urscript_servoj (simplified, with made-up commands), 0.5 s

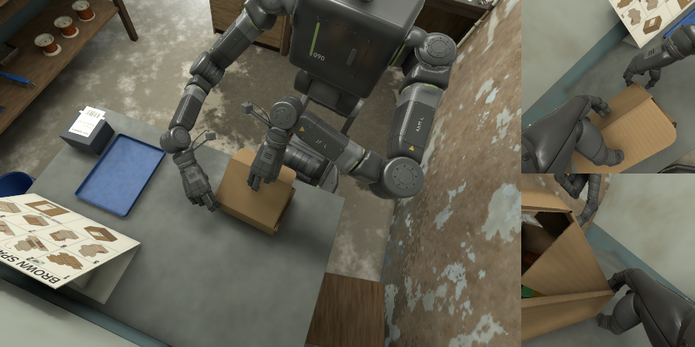R joints 37 31 -34 78 87 -53 -45, 548 -123 55, 9 38 -92, 55 75 37, 40, tips 15 19 124, 24 75 126, 6 74 126, -10 40 66, -21 39 60. L joints 75 15 -80 110 44 -102 91, 425 -19 163, -8 -2 -100, -99 -9 8, 72, tips 15 -3 124, 24 -90 125, 6 -89 126, -10 -40 66, -22 -39 59. Torso joints 323. Base. Camera 724 131 900, -37 -19 -91, -53 85 4
right: servoj([0.6437, 0.5344, -0.5896, 1.3563, 1.5105, -0.9310, -0.7810])
right: rq_move(149)
right: set_thumb([0.015, 0.019, 0.124])
right: set_index([0.024, 0.075, 0.126])
right: set_middle([0.006, 0.074, 0.126])
right: set_ring([-0.010, 0.040, 0.066])
right: set_little([-0.021, 0.039, 0.060])
left: servoj([1.3119, 0.2637, -1.4021, 1.9161, 0.7712, -1.7828, 1.5937])
left: rq_move(64)
left: set_thumb([0.015, -0.003, 0.124])
left: set_index([0.024, -0.090, 0.125])
left: set_middle([0.006, -0.089, 0.126])
left: set_ring([-0.010, -0.040, 0.066])
left: set_little([-0.022, -0.039, 0.059])
set_torso([0.323])
set_base([0.000, 0.000, 0.0000])

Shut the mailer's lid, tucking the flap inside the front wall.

right: servoj([0.6456, 0.5322, -0.5899, 1.3517, 1.5120, -0.9328, -0.7841])
right: set_index([0.024, 0.074, 0.125])
right: set_little([-0.021, 0.039, 0.059])
left: servoj([1.2867, 0.2723, -1.5338, 1.9008, 0.5562, -1.6953, 1.6504])
left: rq_move(94)
left: set_middle([0.006, -0.090, 0.126])
left: set_ring([-0.010, -0.041, 0.066])
left: set_little([-0.021, -0.039, 0.059])
